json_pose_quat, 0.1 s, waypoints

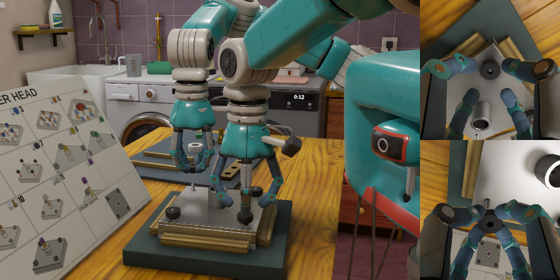R 474 -112 113, 0 0 -100, 84 55 0, 18, tips 0 -15 122, 16 0 122, 0 16 122, -16 0 122. L 419 46 104, 1 0 -100, 30 95 0, 38, tips 0 25 123, 26 0 123, 0 -26 123, -26 0 123. Base. Camera 606 666 383, -20 -94 -27, -98 21 -1
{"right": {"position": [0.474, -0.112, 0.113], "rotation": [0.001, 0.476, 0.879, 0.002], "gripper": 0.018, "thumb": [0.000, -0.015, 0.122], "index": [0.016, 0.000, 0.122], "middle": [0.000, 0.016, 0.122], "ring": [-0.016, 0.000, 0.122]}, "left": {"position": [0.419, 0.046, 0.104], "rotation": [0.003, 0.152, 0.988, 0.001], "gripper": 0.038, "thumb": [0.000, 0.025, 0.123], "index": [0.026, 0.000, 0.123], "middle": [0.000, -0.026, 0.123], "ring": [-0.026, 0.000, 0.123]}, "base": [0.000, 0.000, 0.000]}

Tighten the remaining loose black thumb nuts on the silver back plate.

{"right": {"position": [0.474, -0.111, 0.112], "rotation": [0.003, 0.477, 0.879, -0.001], "gripper": 0.004, "thumb": [0.000, 0.000, 0.114], "index": [-0.007, 0.000, 0.108], "middle": [0.000, -0.006, 0.108], "ring": [0.007, 0.000, 0.108]}, "left": {"rotation": [0.004, 0.156, 0.988, -0.001], "thumb": [0.000, 0.026, 0.123]}}
